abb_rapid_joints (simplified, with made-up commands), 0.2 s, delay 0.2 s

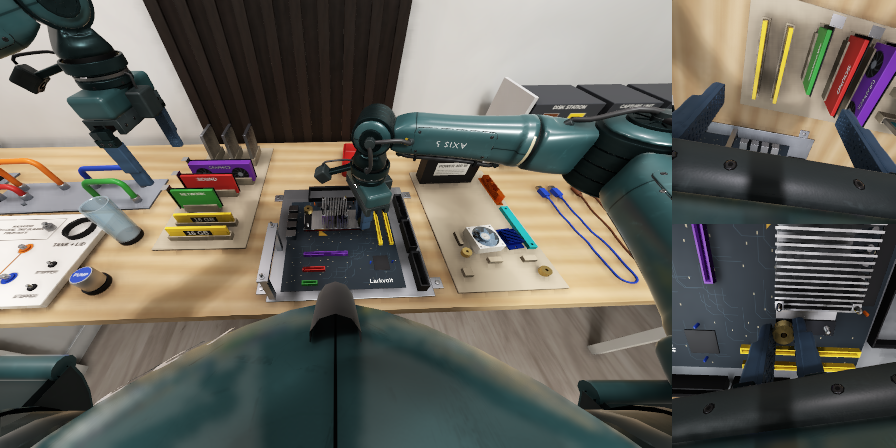R joints 89 25 -93 99 -91 87 -33, 439 -61 45, 0 0 -100, 95 30 0, 19. L joints 108 59 -92 96 101 -102 -50, 461 317 192, 0 0 -100, 100 3 0, 110. Torso joints 282. Base. Head 0 50. Camera 106 0 426, 64 0 -77, 0 -100 0
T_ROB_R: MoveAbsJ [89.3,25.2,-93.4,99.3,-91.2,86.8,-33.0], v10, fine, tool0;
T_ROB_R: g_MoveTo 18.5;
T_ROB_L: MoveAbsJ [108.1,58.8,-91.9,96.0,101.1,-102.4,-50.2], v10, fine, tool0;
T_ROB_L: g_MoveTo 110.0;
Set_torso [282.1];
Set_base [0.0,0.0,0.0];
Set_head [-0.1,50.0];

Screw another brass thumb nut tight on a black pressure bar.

T_ROB_R: MoveAbsJ [88.6,25.1,-92.5,99.6,-91.9,87.4,17.3], v20, fine, tool0;
T_ROB_R: g_MoveTo 12.6;
T_ROB_L: MoveAbsJ [108.1,58.8,-91.9,96.1,101.0,-102.4,-50.2], v10, fine, tool0;
Set_base [0.1,0.0,0.0];
